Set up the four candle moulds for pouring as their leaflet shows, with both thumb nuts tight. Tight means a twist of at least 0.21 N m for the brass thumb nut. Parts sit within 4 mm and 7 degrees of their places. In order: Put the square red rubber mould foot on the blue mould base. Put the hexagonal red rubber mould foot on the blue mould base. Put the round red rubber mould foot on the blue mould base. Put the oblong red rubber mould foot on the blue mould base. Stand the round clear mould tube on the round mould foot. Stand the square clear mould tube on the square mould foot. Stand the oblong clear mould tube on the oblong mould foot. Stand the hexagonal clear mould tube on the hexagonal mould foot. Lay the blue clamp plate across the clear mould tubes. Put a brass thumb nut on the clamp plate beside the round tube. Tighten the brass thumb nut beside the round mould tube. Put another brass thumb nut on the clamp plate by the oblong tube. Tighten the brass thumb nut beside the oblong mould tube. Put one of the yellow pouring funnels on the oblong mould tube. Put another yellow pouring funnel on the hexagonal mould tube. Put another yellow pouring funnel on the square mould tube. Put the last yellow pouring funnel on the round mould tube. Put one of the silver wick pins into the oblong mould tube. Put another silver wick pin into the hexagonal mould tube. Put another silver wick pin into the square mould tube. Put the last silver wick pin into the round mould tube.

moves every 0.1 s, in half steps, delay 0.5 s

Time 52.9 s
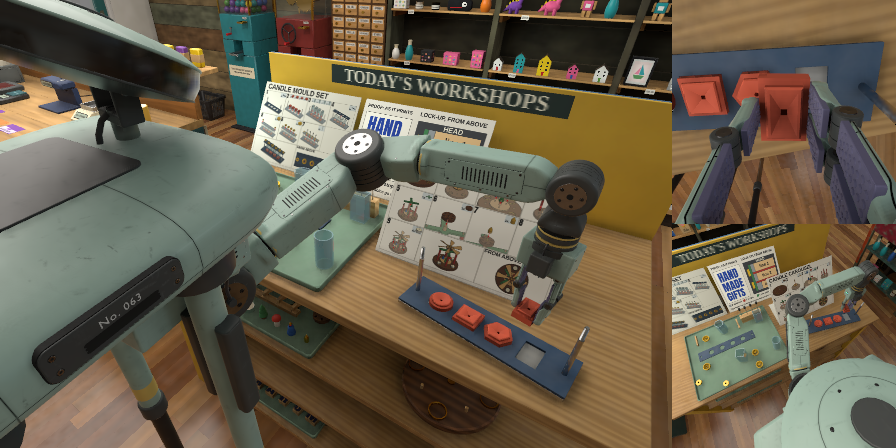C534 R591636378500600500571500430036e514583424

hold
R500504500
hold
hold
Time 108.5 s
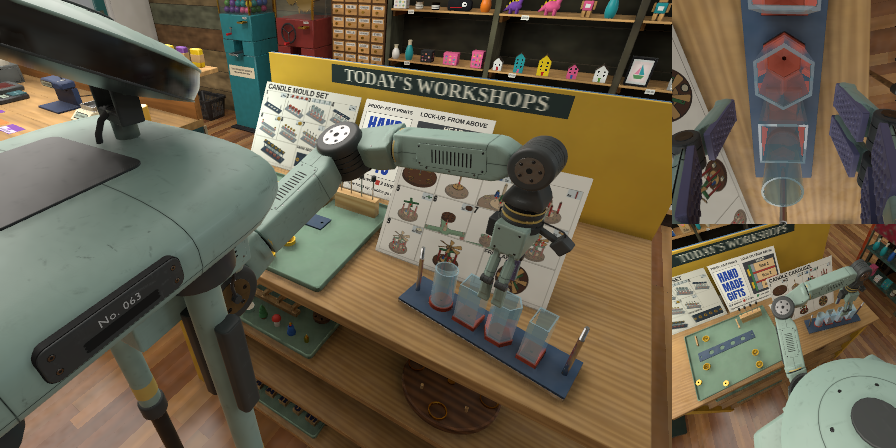C534 R571623393501600500433501426074e499581440

R416496581499496502500
R417502580
R418508578501496503500
R419510579
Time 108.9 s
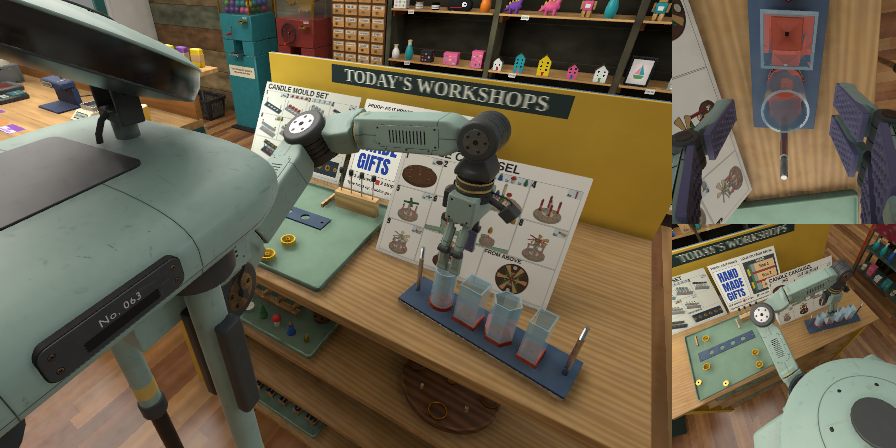C534 R556621408501600500435501424074e479580452

R419512581499496502500
R419514579499496502500e398516507
R418514578501496503500e395502494
R417516580501496503500e397510491
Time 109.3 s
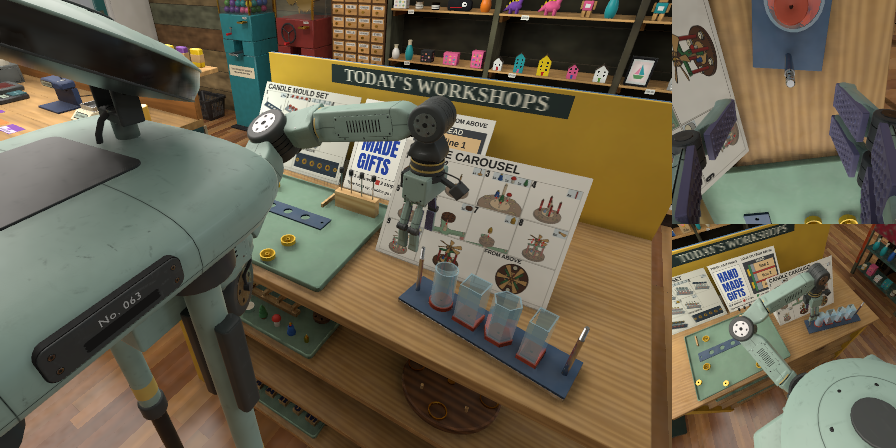C534 R538621425501600500437501422074e458583460

R418516578500496500500e402506482
R419518581500496500500e404500474
R420518577502496501500e415508476
R421520575501496503500e428516478
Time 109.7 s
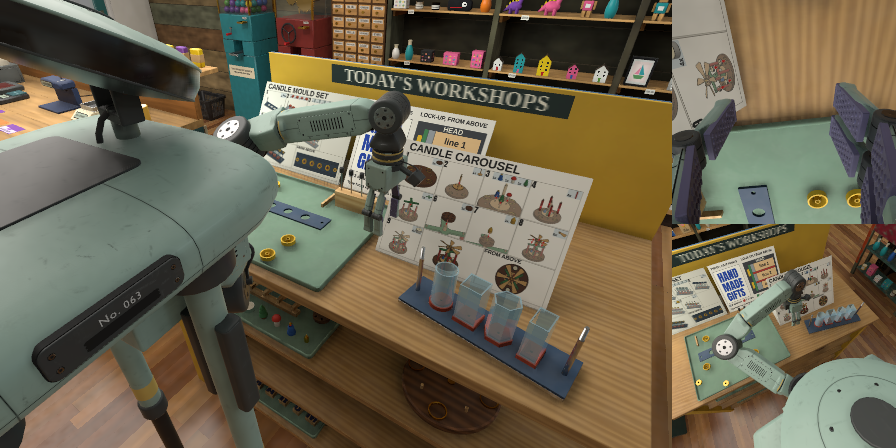C534 R520623442500600500439500421074e435587462

R418524578501496503500e426502468
R417526580500496500500e430502466
R420524577
R419526579502496501500
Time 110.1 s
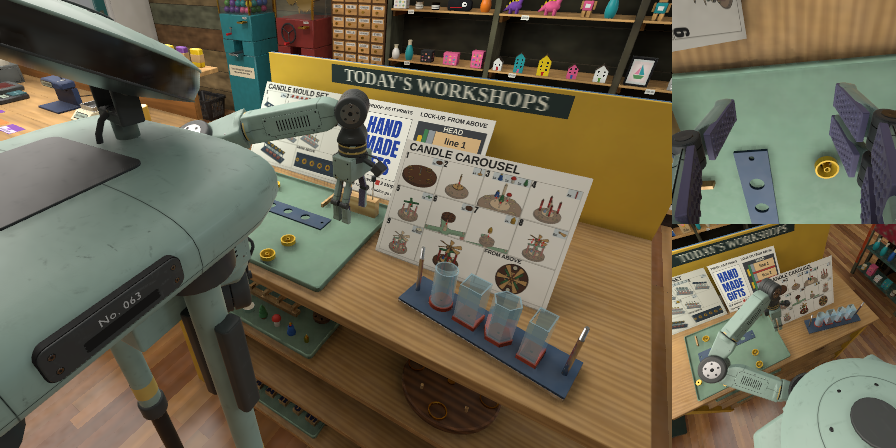C534 R501628460501600500442500419074e415589457

R420528577502496501500e456508473
R421528575502496501500e462492470
R418528578502496501500e468500475
R420528577502496501500
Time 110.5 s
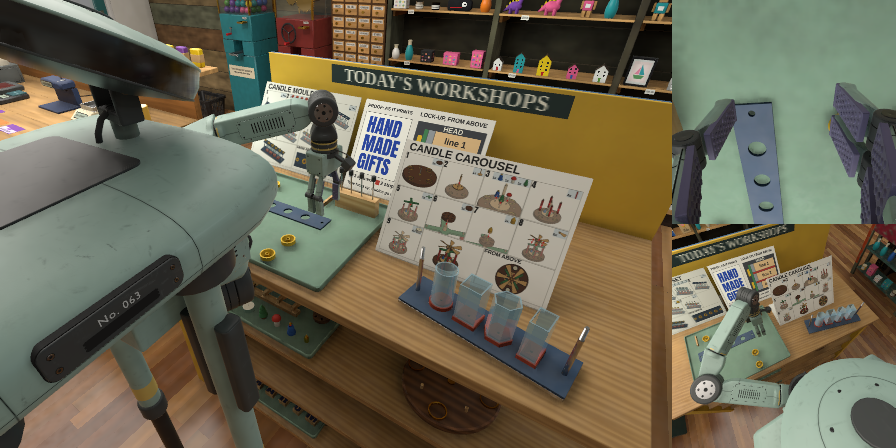C534 R486632475501600500444500417074e400592451

R426528571502496501500
R433528563500496500500
R445530554
R461532540502498501500
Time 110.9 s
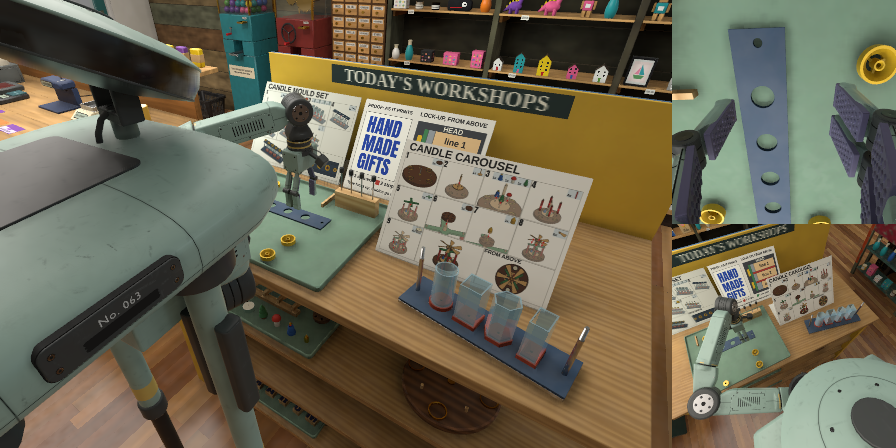C534 R468638491500600500446500416074e392593446

R477530524
R490524510
R496514503
hold
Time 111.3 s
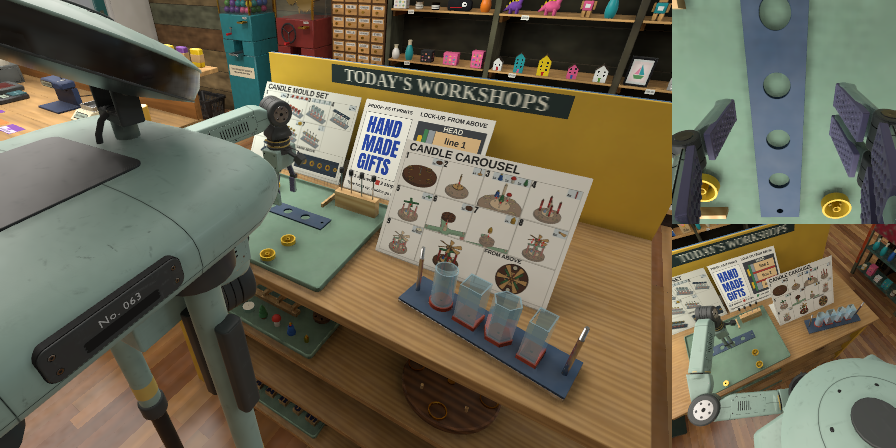C534 R454644505501600499448500415074e388598444

hold
hold
hold
R501514498
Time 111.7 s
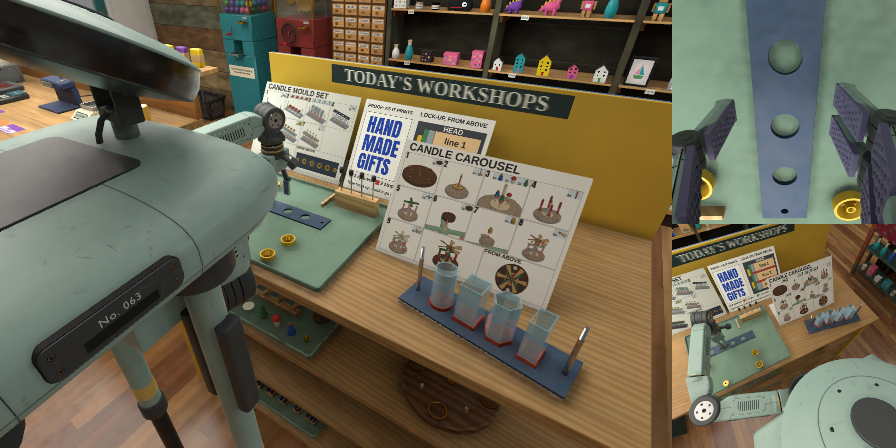C534 R450650508500600500448500414074e388601444

R501526498
R501530498
R501524498
R501518498
R500510500
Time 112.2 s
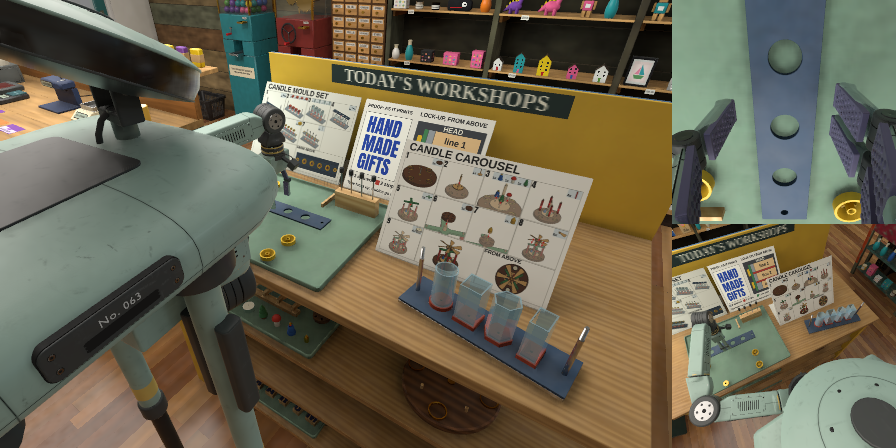C534 R450650508500600500448500414074e387601444

hold
hold
hold
hold
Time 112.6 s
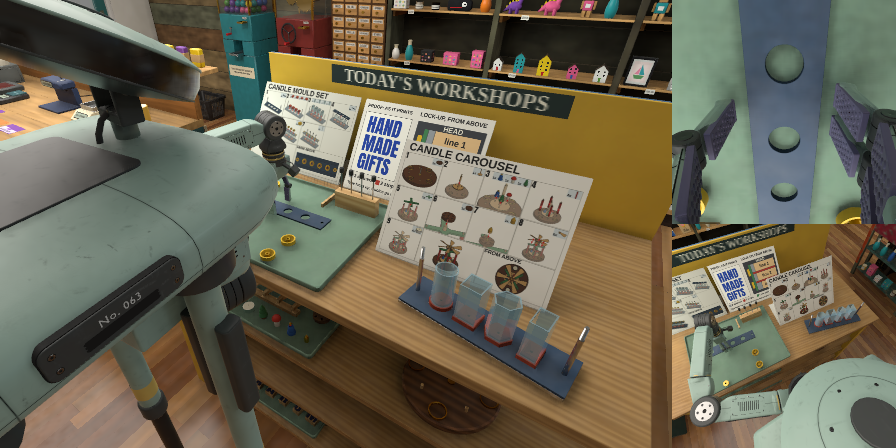C534 R451656508500600500448500414074e387603444

R500500500500498500473
hold
R500500500500500500500
hold
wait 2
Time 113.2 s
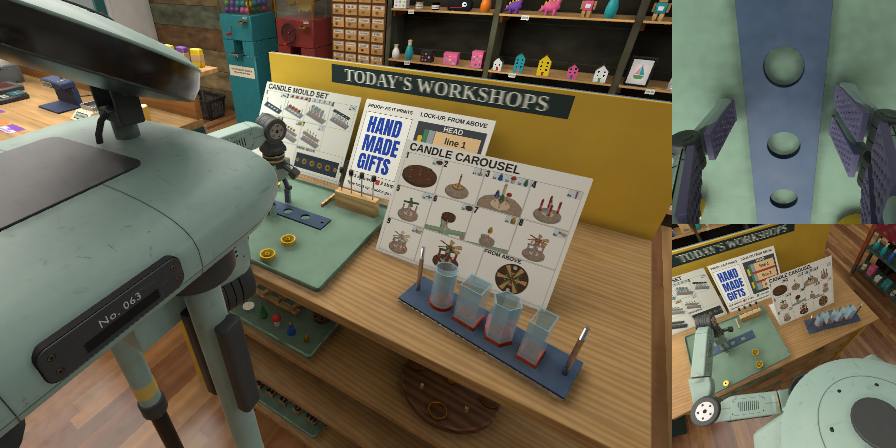C534 R451656508500600500449500414074e387604444

hold
hold
hold
hold
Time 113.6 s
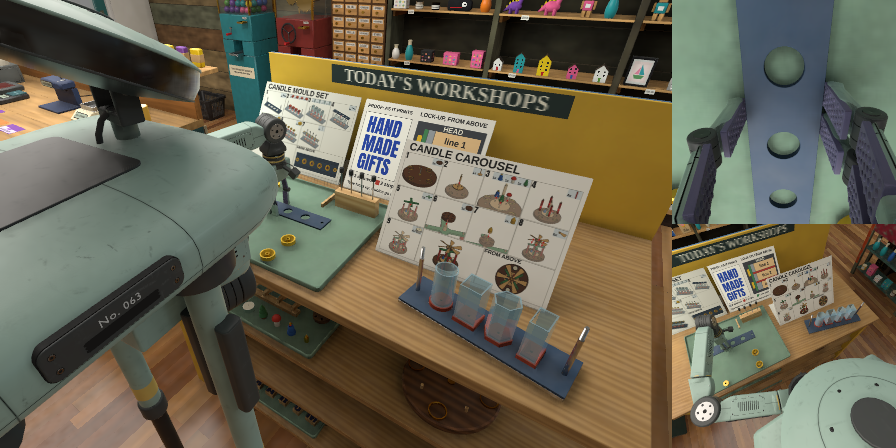C534 R451656508500600500449500414058e387604444

R507484495
R517466489
R535450478500502500500
R551442466
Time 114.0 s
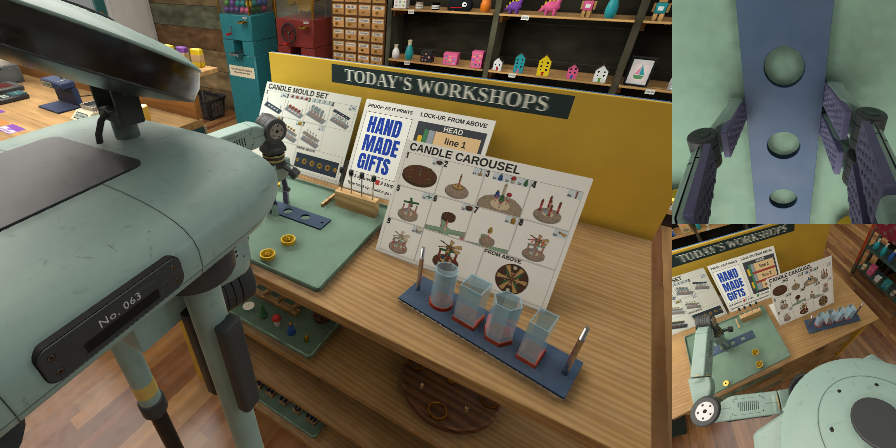C534 R451656508500600500449500414057e387604444

R566436456500504500500
R570434452
R577432449498504499500
R576432451498504499500
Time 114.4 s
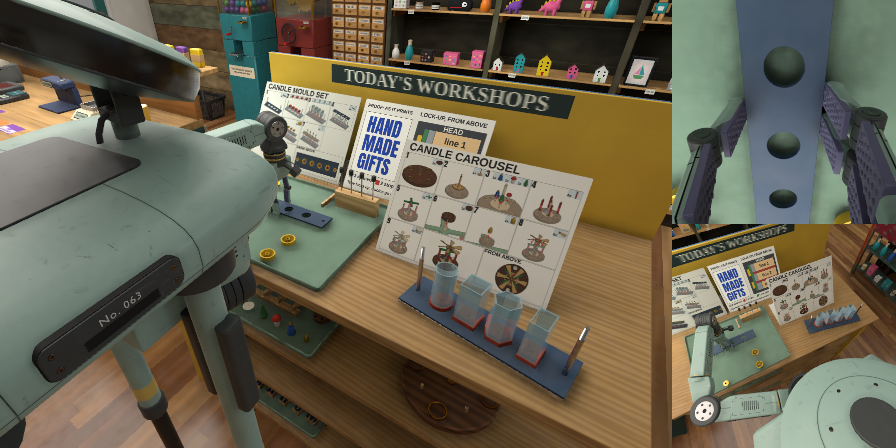C534 R453652506500600500449500414057e388601445

R575434448500504500500
R575438448
R580444444500504500500
R581454440
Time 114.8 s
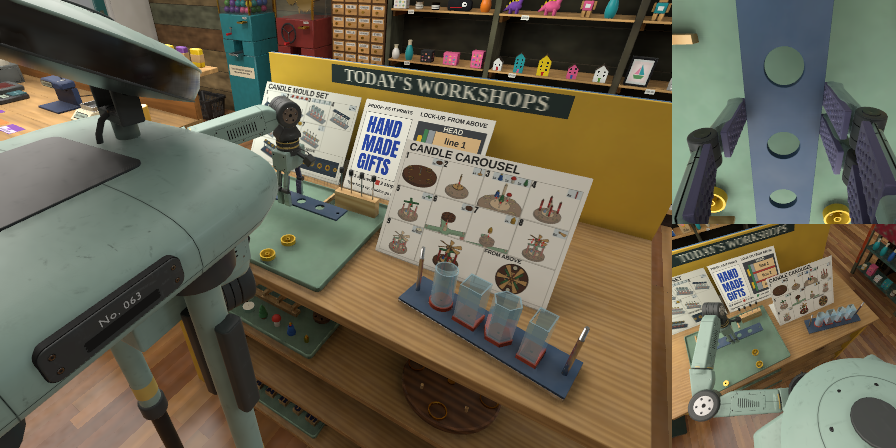C534 R469637496500600500447500415057e395592447

R583466437498504499500
R584472435498504499500
R583474434500504500500
R583476429501504498500
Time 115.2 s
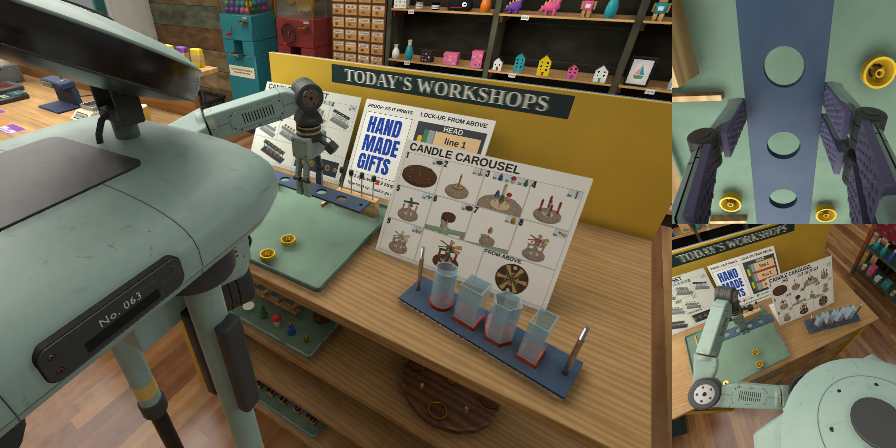C534 R483625486500600501445500416057e405584450

R581478428501504498500e569490516
R582480427498506499500e577504522
R579482427e579496514
R580484423498504499500e579488505
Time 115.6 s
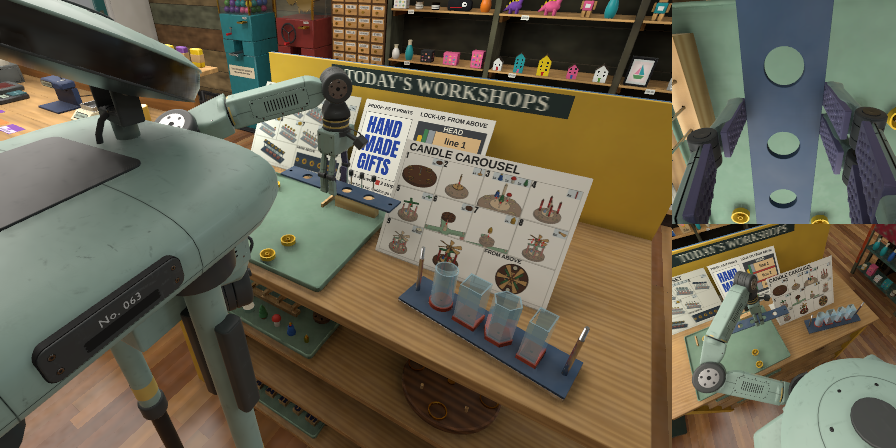C534 R501618472499600500443500418057e418577453

R576484421501504498500e585502508
R574488420501504498500e587504505
R575494418500504500500
R574498417500504500500
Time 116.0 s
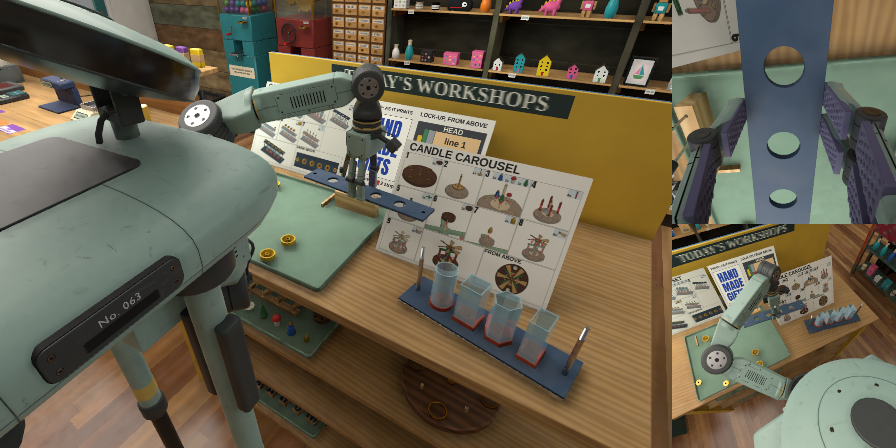C534 R519614457500600500440500420057e434576456

R573500415499506497500e594512491
R570504415e593520490
R571506414498504499500
R568506412500504500500
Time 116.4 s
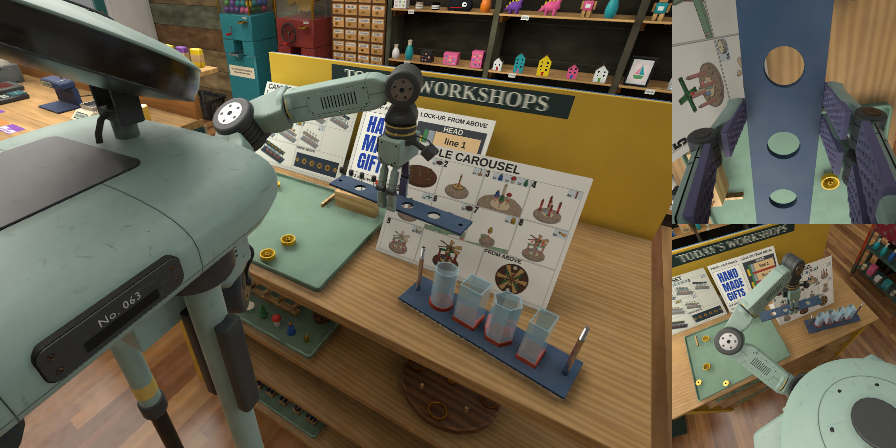C534 R535611440500600500438500421057e452574456

R566506411501504498500
R564508414499504497500
R562508418498504499500e581514461
R555510425500504500500e579528464
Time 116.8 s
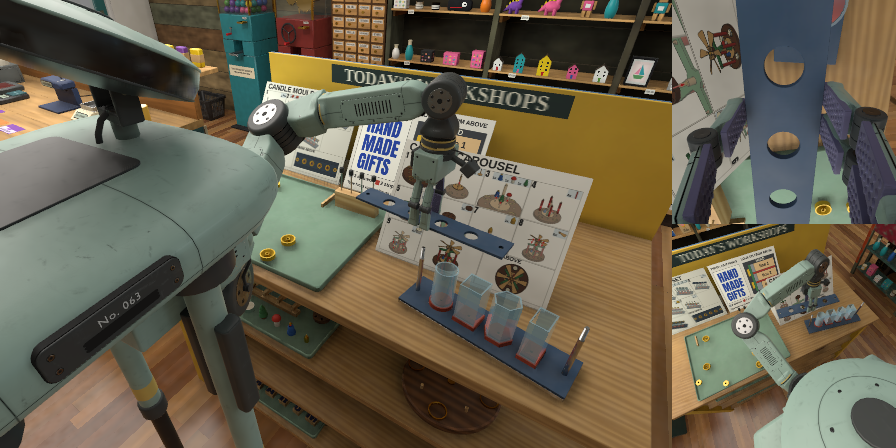C534 R551612422500600500436500423057e472575452

R546518438e564526467
R533522457501502498500
R519524474499502497500
R507520488
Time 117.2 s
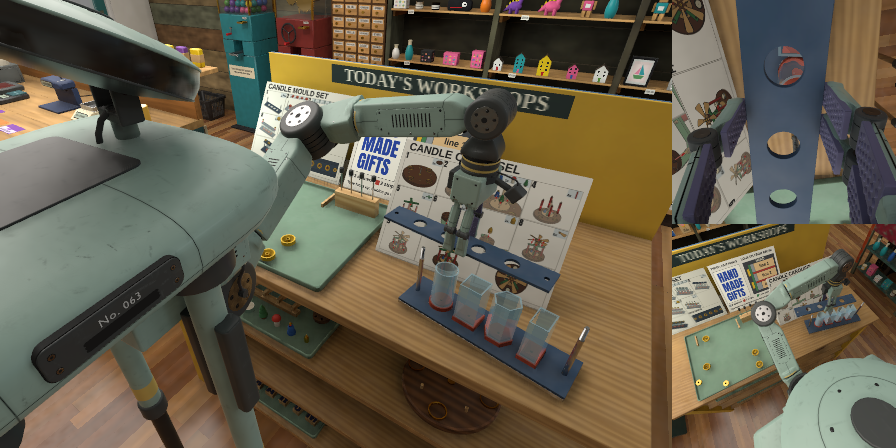C534 R565614403500600500434500425057e490575444

R502512497
R500502500
hold
hold
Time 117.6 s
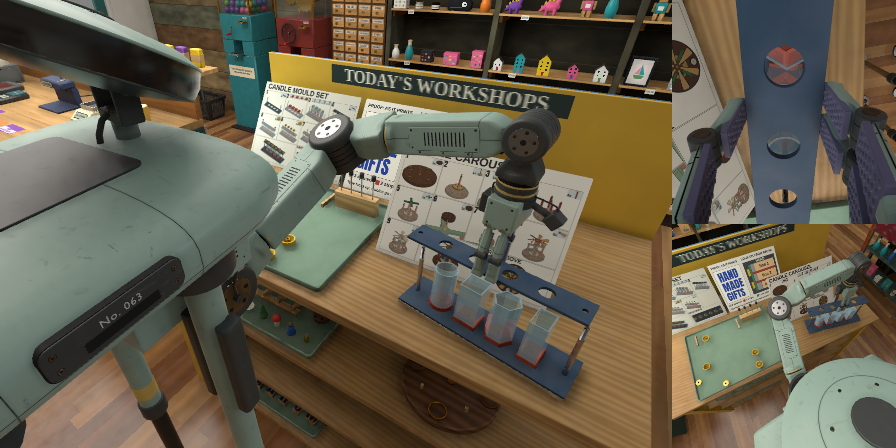C534 R574618391500600500433500426057e500579438

hold
R500498500
R500500500
R500504500
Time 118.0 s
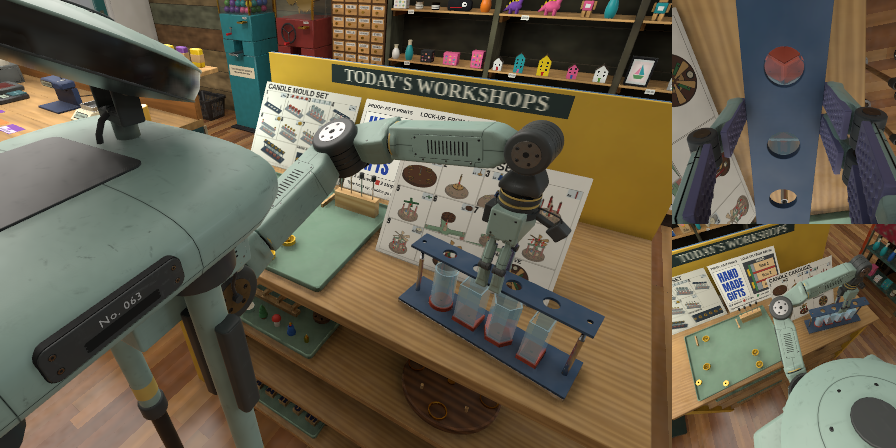C534 R574621390500600500432500426057e500580438

R500508500
R500510500
R500510500
R500510500
R500510500
R499510502
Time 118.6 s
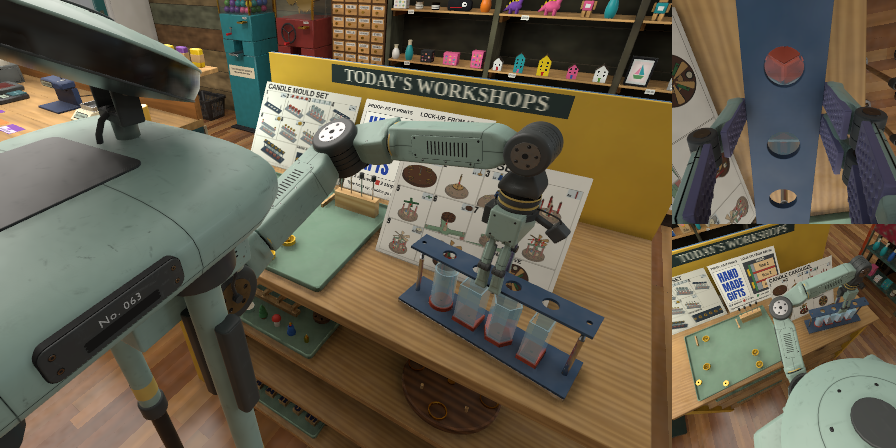C534 R574622390500600500432500426057e501581439

R500510500
R500510500
R500510500
R500510500
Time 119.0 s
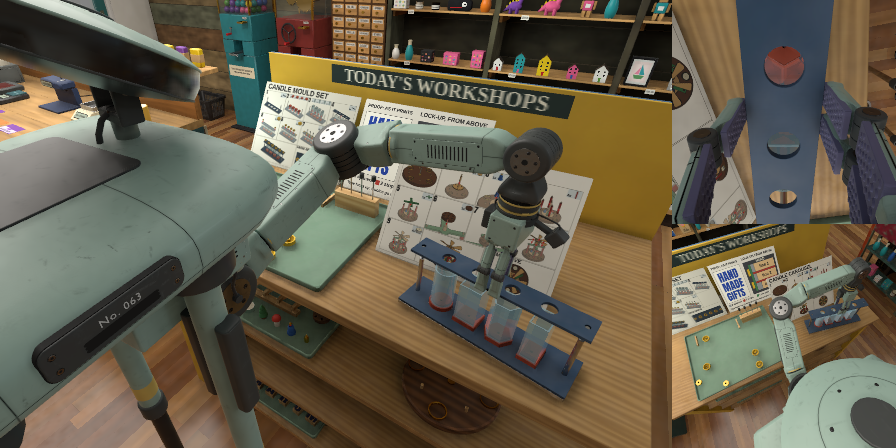C534 R574624390500600500433500426057e501582439

R500510500
R500508500
R500506500
R500504500
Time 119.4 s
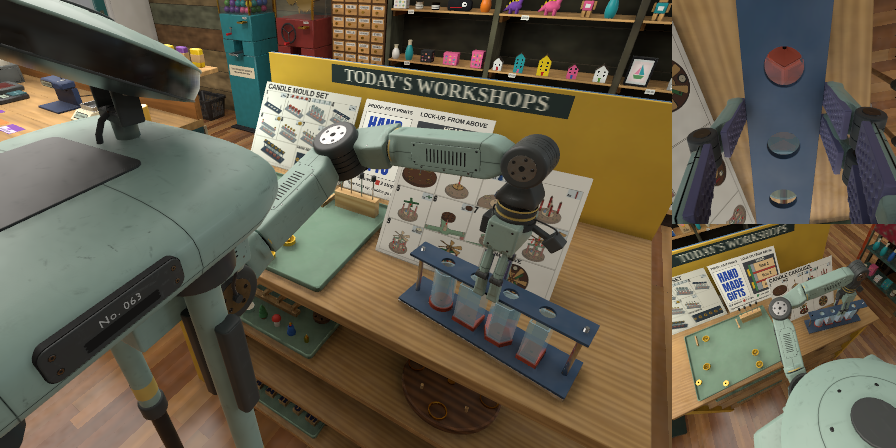C534 R574627390500600500433500426057e501583440

R500502500
R500502500
hold
hold
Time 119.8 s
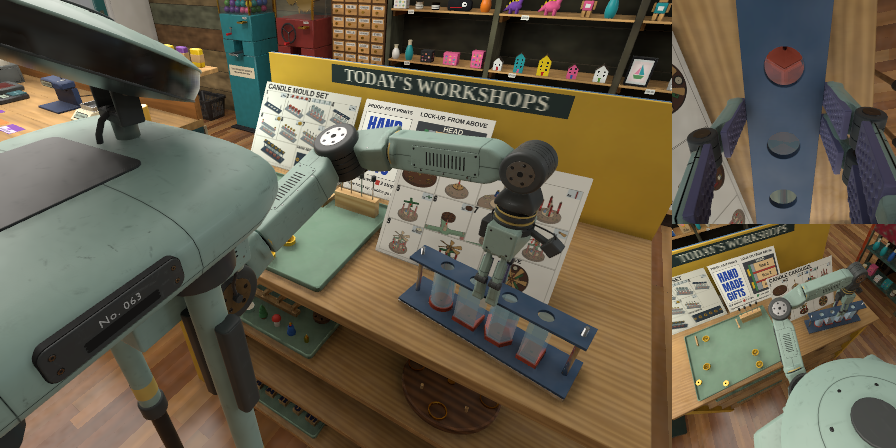C534 R574629390500600500433500426057e501584440

R500498500
hold
hold
hold
R500500500500500500516
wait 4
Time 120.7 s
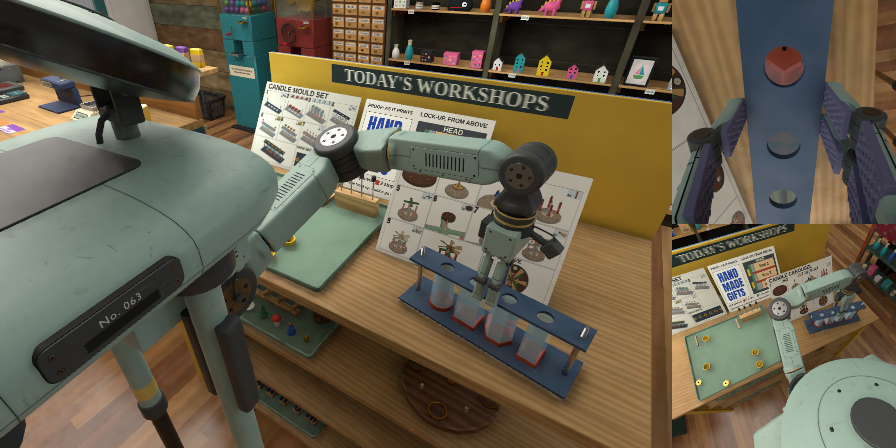C534 R574629390500600500433500426057e501584440

hold
hold
hold
hold
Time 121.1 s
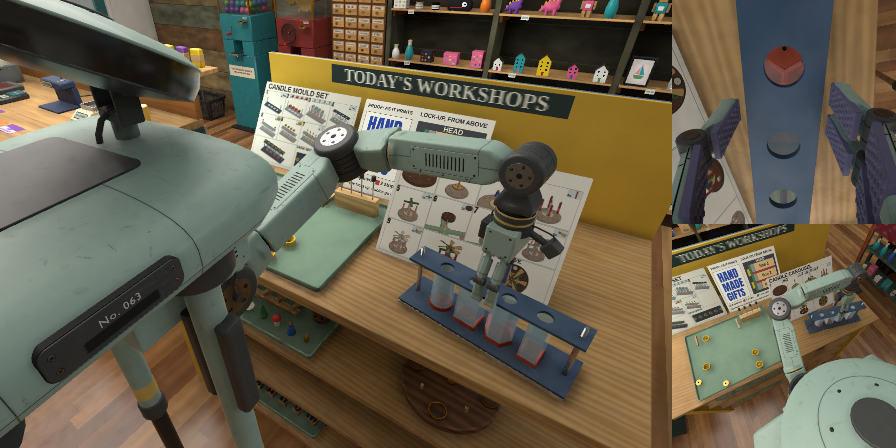C534 R574629390500600500433500426074e501584440

hold
R500496500
R500494500
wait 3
R494488503500498500500
R484474512500494500500
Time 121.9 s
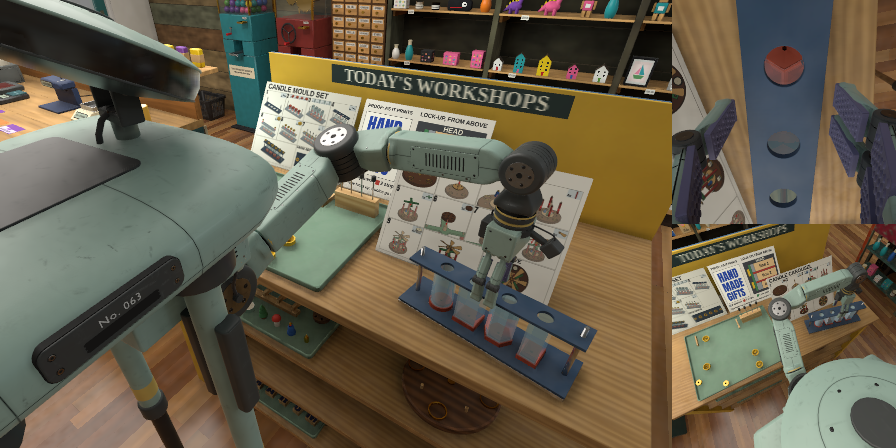C534 R574629390500600500433500426074e501584440

R465466526500486500500
R443468541500478500500
R427470553500472500500
R417470559499466502500
R413472561499464502500
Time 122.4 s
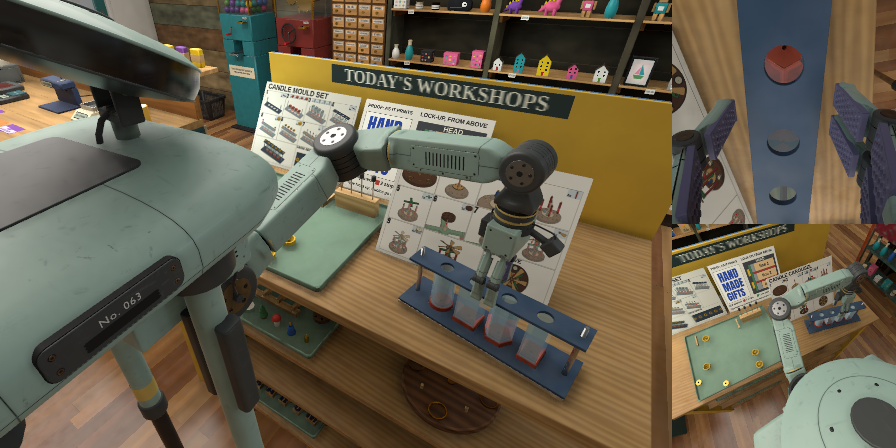C534 R573627391500600500433500426074e499582441

R411474561499464502500
R410482562501464503500
R411492561501464503500
R406500562499464502500
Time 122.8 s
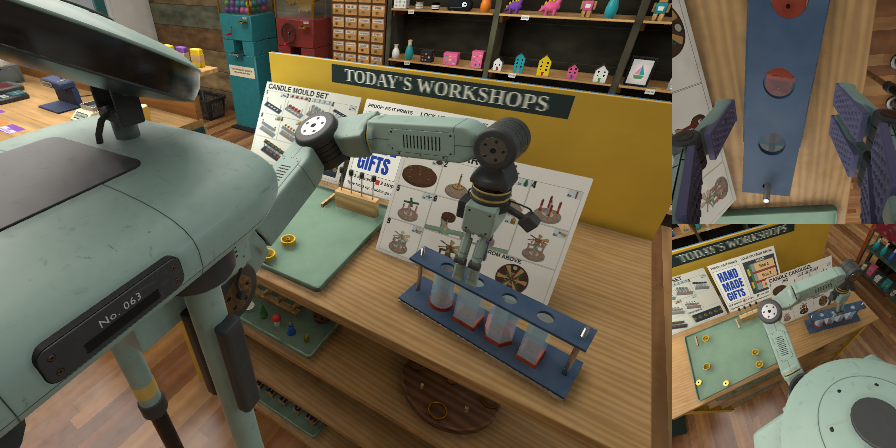C534 R561620400501600500447501415074e484578449

R407504560499466502500
R405508559499464502500
R407512556501464503500
R404514557501462503500
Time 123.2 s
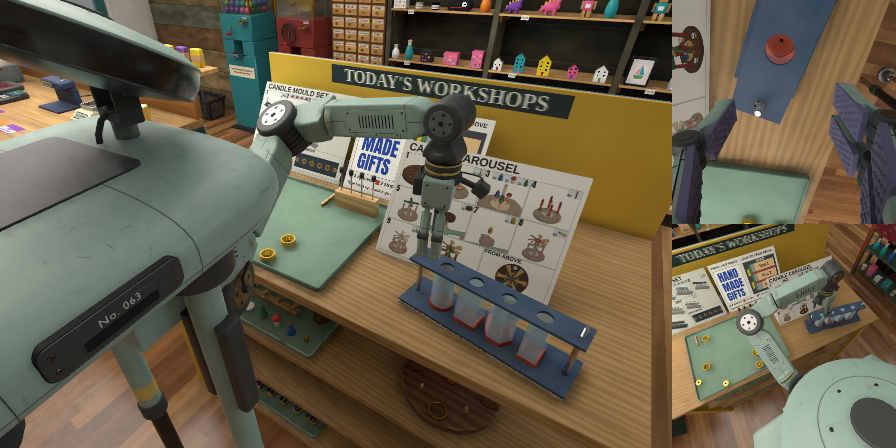C534 R542615413501600500471500404074e461575455

R404512554499464502500e390526492
R405514552499464502500
R403516551499464502500
R401518550501464503500
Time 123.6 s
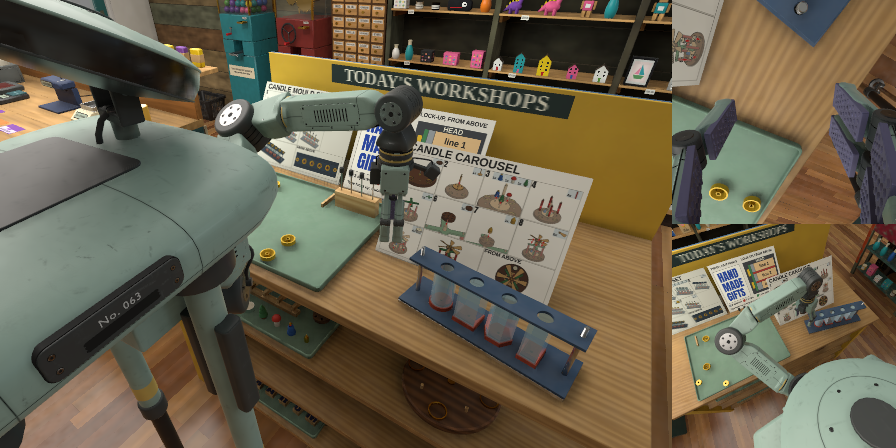C534 R522617425501600500497500400074e437577458

R403518547501464503500
R403518547499464502500
R401520546500464500500e398506429
R400522543502464501500e402502420
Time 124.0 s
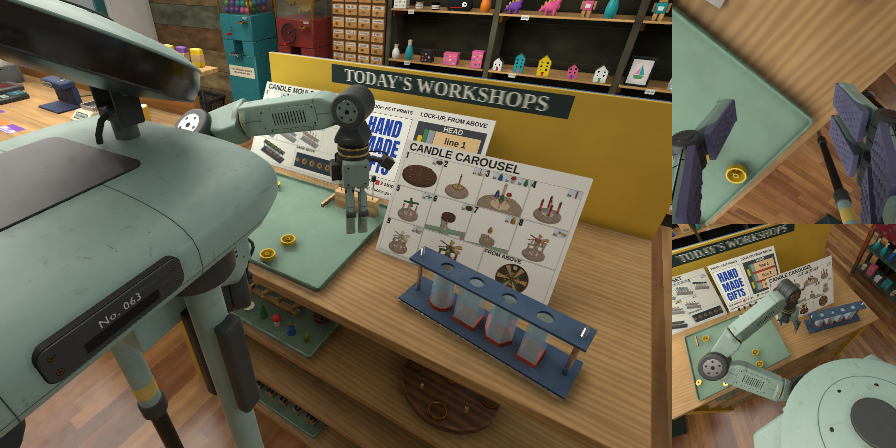C534 R502620437501600500523500403074e413583454

R401522539501466503500e418510425
R402524540499466502500e426500415
R398526539500464500500e433498410
R400524536502464501500
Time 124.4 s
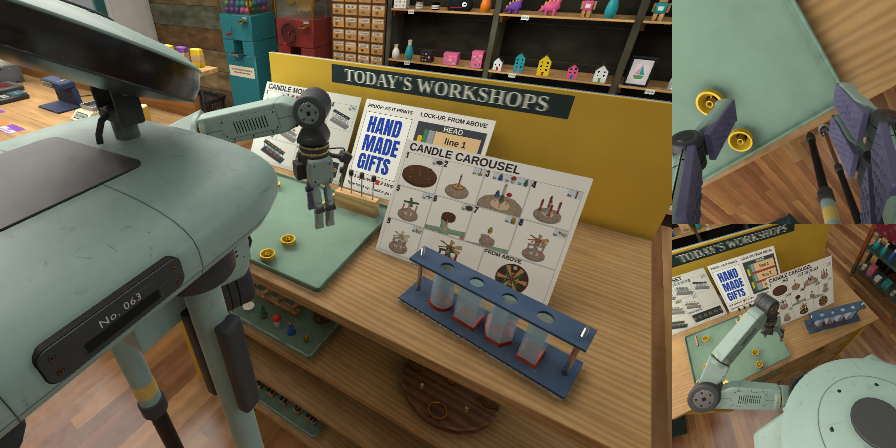C534 R481623447501600499548499412074e391588443

R398526535502466501500
R401528534499466502500e461496421
R397528532499464502500e467490420
R397526532502466501500e474506435
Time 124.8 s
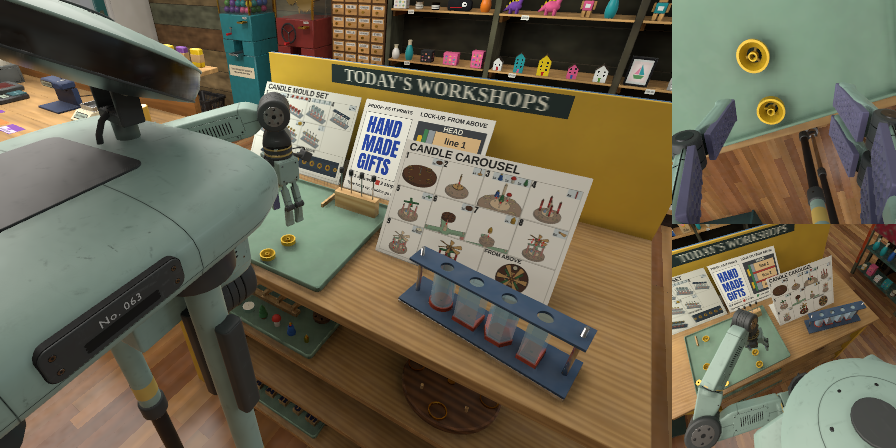C534 R460629455500600500569499428074e375589425

R399528533502466501500e475522447
R407528531502468501500e482518458
R417526525502472501500
R431530521501476503500
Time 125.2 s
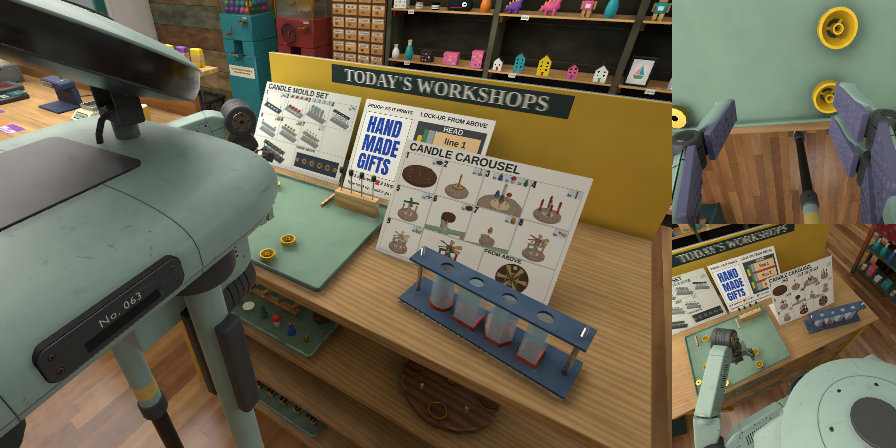C534 R438634462501600499585499448074e366590409

R450532516499482502500
R472528509500490500500
R488522505502496501500
R496512503
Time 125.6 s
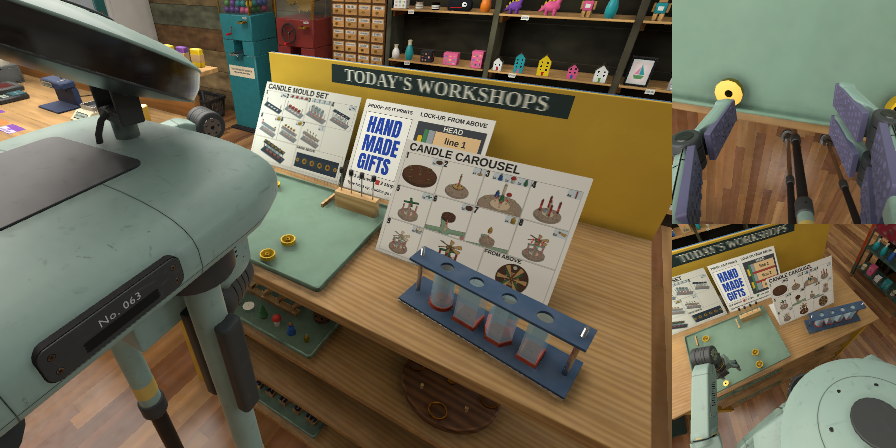C534 R418640469501600500595499470074e361595399

hold
hold
hold
R500500500500500500464
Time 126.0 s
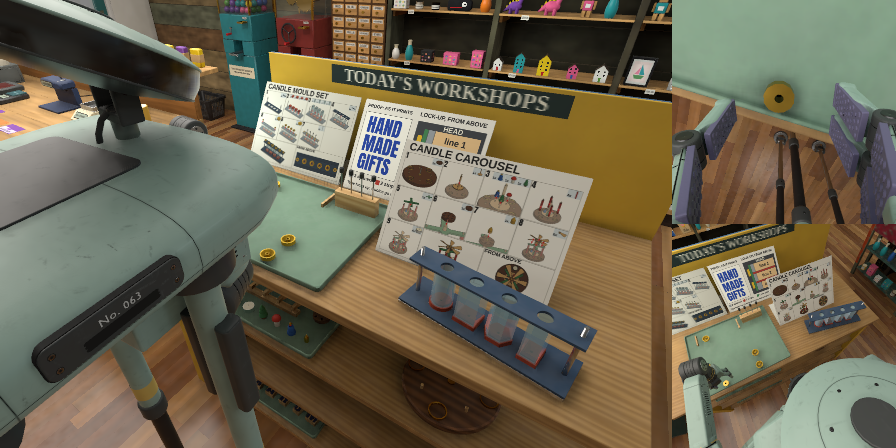C534 R408646471501600500598499481074e360598396

hold
hold
hold
hold
hold
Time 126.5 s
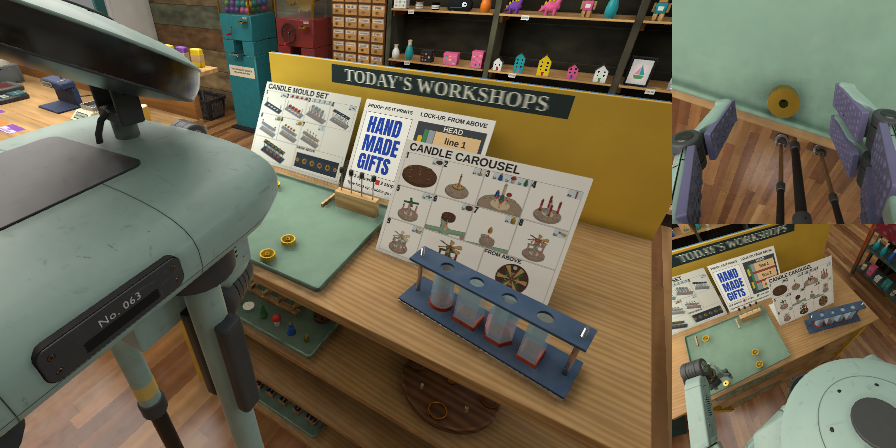C534 R408647472500600500598500481074e359598396

hold
hold
hold
hold
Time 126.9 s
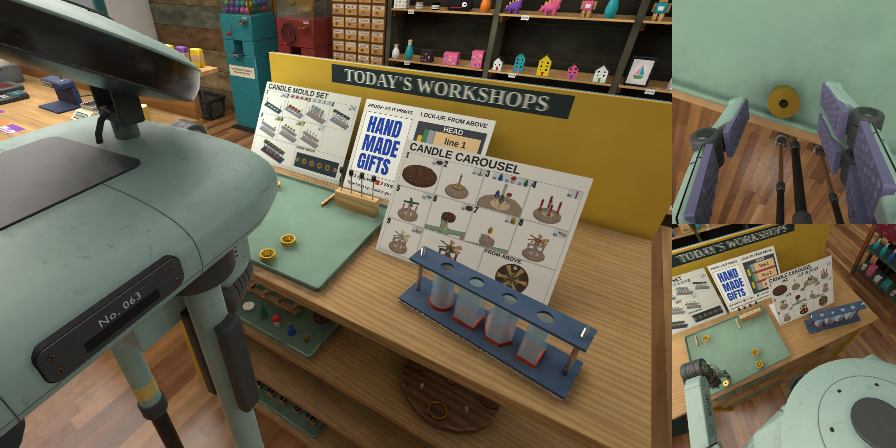C534 R408647472500600500598500481046e359598396

hold
hold
R500502500
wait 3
R500516500
R500532500
R500534500
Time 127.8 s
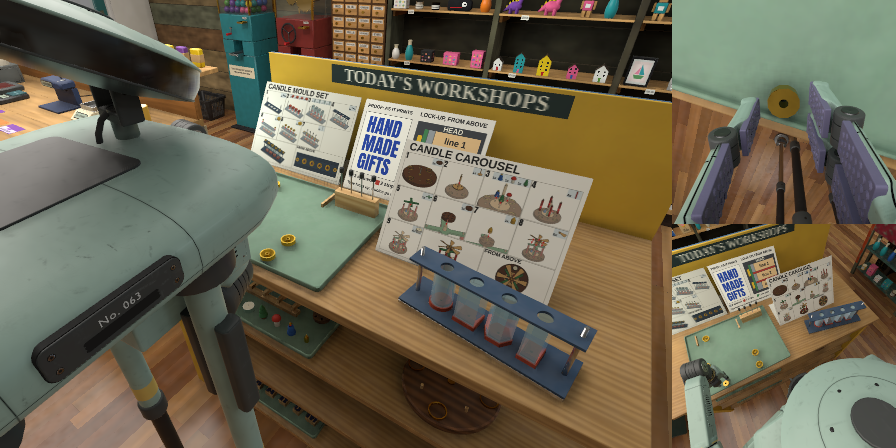C534 R408648472500600500598500481038e359598396

R500526500
R499518502
R500512500
hold
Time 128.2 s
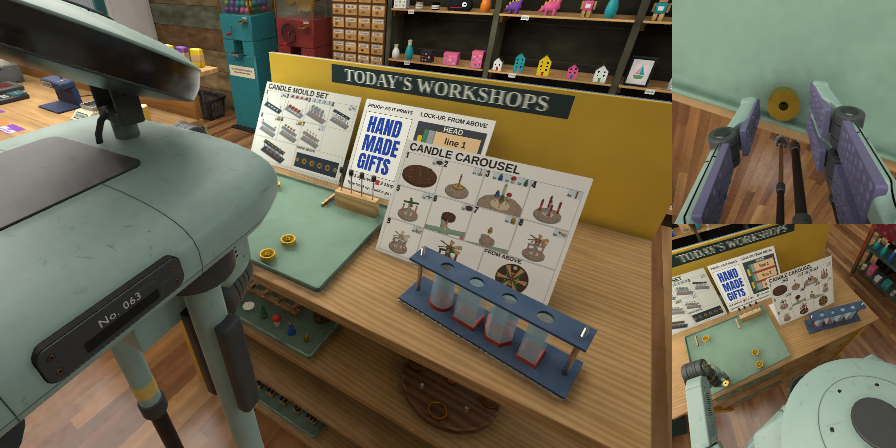C534 R408651472500600500598500481038e359600396

hold
hold
R500500500500500500481
hold
